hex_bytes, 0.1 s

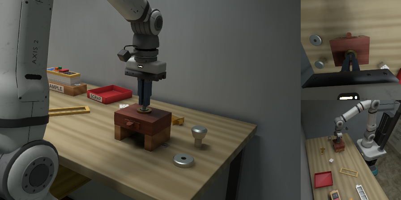R -7 273 821, 0 100 1, -83 0 56, 6. Camera 393, 1 31 95, 100 -4 0

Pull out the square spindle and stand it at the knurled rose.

7FF8007D5800800800FFF
